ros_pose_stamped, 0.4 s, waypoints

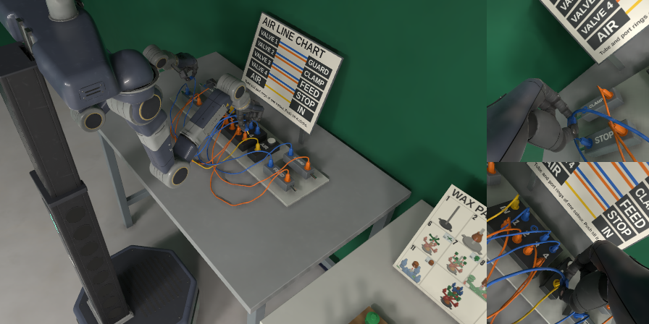R 496 -110 1015, -8 -3 -100, 96 27 -9, 1, tips 15 36 123, 16 60 125, 6 45 62, -10 43 56, -22 42 51. L 507 254 1014, 24 22 -95, -95 -14 -27, 2, tips 16 -35 123, 16 -59 124, 7 -45 62, -10 -43 55, -22 -42 50. Base. Camera -237 -1024 1980, 45 56 -70, 79 -61 1
right_pose: {position: {x: 0.4955, y: -0.1105, z: 1.0146}, orientation: {x: -0.601, y: -0.798, z: 0.036, w: 0.024}}
right_gripper: {position: 0.0013}
right_thumb: {thumb_x: 0.0152, thumb_y: 0.0361, thumb_z: 0.1233}
right_index: {index_x: 0.0161, index_y: 0.0597, index_z: 0.1249}
right_middle: {middle_x: 0.0064, middle_y: 0.0450, middle_z: 0.0624}
right_ring: {ring_x: -0.0100, ring_y: 0.0433, ring_z: 0.0558}
right_little: {little_x: -0.0220, little_y: 0.0418, little_z: 0.0506}
left_pose: {position: {x: 0.5073, y: 0.2545, z: 1.0143}, orientation: {x: -0.756, y: 0.634, z: -0.022, w: 0.162}}
left_gripper: {position: 0.0019}
left_thumb: {thumb_x: 0.0157, thumb_y: -0.0355, thumb_z: 0.1230}
left_index: {index_x: 0.0156, index_y: -0.0593, index_z: 0.1242}
left_middle: {middle_x: 0.0065, middle_y: -0.0454, middle_z: 0.0623}
left_ring: {ring_x: -0.0104, ring_y: -0.0433, ring_z: 0.0552}
left_little: {little_x: -0.0221, little_y: -0.0420, little_z: 0.0501}
base: {forward: 0.0000, left: 0.0000, turn_left: 0.000}

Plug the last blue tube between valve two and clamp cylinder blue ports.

right_pose: {position: {x: 0.5440, y: -0.0490, z: 1.0156}, orientation: {x: -0.578, y: -0.809, z: -0.036, w: 0.106}}
right_gripper: {position: 0.0000}
right_thumb: {thumb_x: 0.0191, thumb_y: 0.0643, thumb_z: 0.1102}
right_index: {index_x: 0.0217, index_y: 0.0315, index_z: 0.1107}
right_middle: {middle_x: 0.0063, middle_y: 0.0443, middle_z: 0.0631}
right_ring: {ring_x: -0.0101, ring_y: 0.0435, ring_z: 0.0557}
right_little: {little_x: -0.0215, little_y: 0.0414, little_z: 0.0508}
left_pose: {position: {x: 0.5324, y: 0.2800, z: 1.0158}, orientation: {x: -0.727, y: 0.681, z: -0.076, w: 0.032}}
left_gripper: {position: 0.0000}
left_thumb: {thumb_x: 0.0190, thumb_y: -0.0534, thumb_z: 0.1160}
left_index: {index_x: 0.0192, index_y: -0.0415, index_z: 0.1174}
left_middle: {middle_x: 0.0065, middle_y: -0.0454, middle_z: 0.0624}
left_ring: {ring_x: -0.0105, ring_y: -0.0433, ring_z: 0.0551}
left_little: {little_x: -0.0216, little_y: -0.0419, little_z: 0.0503}
